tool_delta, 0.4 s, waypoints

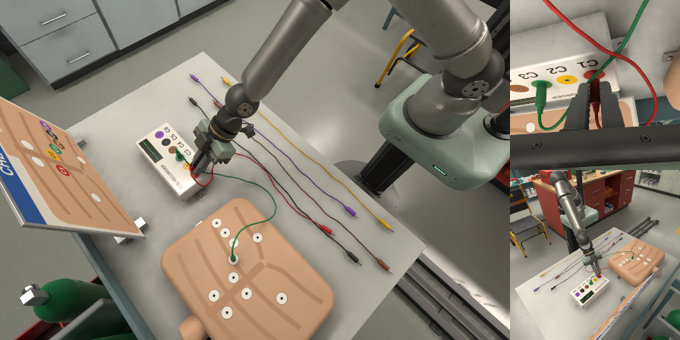R -138 663 344, -54 76 -36, 53 -2 -85, 11. Camera 741, 2 89 45, 100 -2 0

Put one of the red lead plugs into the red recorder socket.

R514500515500502500489
